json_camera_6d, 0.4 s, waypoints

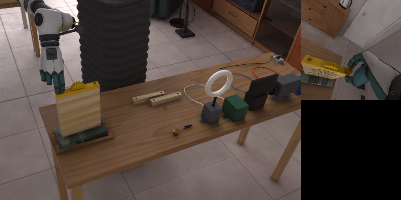R -317 -50 1121, -10 77 63, 26 63 -73, 29, tips 15 25 124, 24 69 126, 7 69 125, -10 41 66, -22 39 60. Base. Camera 968, 8 -77 -63
{"arm": {"position": [-0.317, -0.050, 1.121], "rotation": [0.960, -0.099, 0.264, 0.265, 0.633, -0.727], "gripper": 0.029, "thumb": [0.015, 0.025, 0.124], "index": [0.024, 0.069, 0.126], "middle": [0.007, 0.069, 0.125], "ring": [-0.010, 0.041, 0.066], "little": [-0.022, 0.039, 0.060]}, "base": [0.000, 0.000, 0.000]}

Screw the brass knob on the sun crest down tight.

{"arm": {"position": [-0.317, -0.050, 1.118], "rotation": [0.662, -0.432, 0.613, 0.744, 0.474, -0.470], "gripper": 0.029, "thumb": [0.015, 0.024, 0.124], "index": [0.024, 0.068, 0.126], "middle": [0.007, 0.070, 0.125], "ring": [-0.010, 0.041, 0.066], "little": [-0.021, 0.039, 0.059]}, "base": [0.000, 0.000, 0.000]}
